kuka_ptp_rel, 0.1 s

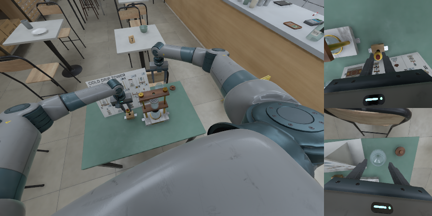R joints 68 36 -79 71 -106 82 55, 710 -302 161, 0 0 -100, -35 -94 0, 82. L joints 70 15 -99 83 71 -74 -118, 598 18 96, 0 0 -100, 18 98 0, 31. Torso joints 794. Base. Camera 119 -32 804, 46 -23 -86, -44 -90 0

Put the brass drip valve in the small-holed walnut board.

L: PTP_REL {A1 1.88, A2 -0.28, A3 0.76, A4 0.80, A5 1.66, A6 -1.51, A7 0.50}
L: GRIP(16.5)
